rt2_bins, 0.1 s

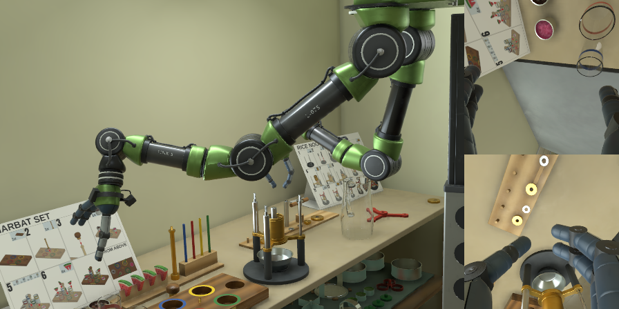R 538 -298 223, -6 0 -100, -96 -26 6, 23, tips 0 -21 145, 12 19 147, -12 19 147. L 728 505 276, 47 14 -87, -80 49 -35, 126, tips 0 75 145, 12 -74 147, -12 -74 147. Base. Camera -213 1584 744, 44 -88 -20, -90 -43 -5

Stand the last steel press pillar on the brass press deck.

0 133 107 121 128 129 116 209 128 128 128 128 128 128 128 128 128 128 128 128 128 128 128 0 128 128 128 128 128 128 128 128 128 128 128 128
